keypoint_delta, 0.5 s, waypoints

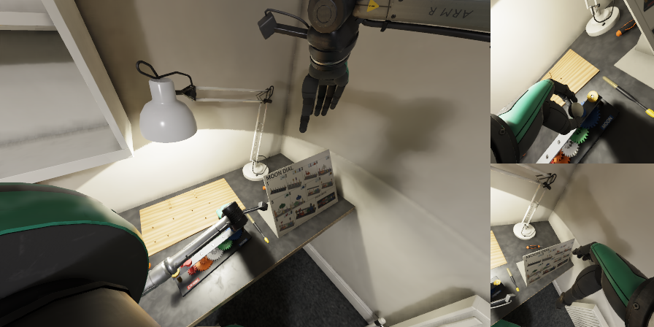R 152 151 379, 0 100 0, 47 0 88, 96, tips 15 -12 123, 21 106 124, 4 106 125, -13 107 122, -28 104 102. L -55 600 386, 0 100 -2, 35 -2 -94, 29, tips 15 -24 124, 24 -67 125, 6 -67 125, -11 -43 56, -22 -42 51. Base. Camera 725, 0 60 80, 100 1 0

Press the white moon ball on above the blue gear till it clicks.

R500500499499500502499499502 L500506499494501518506499486t505459483i498520493m499521491r500501500l501500501 B500500500
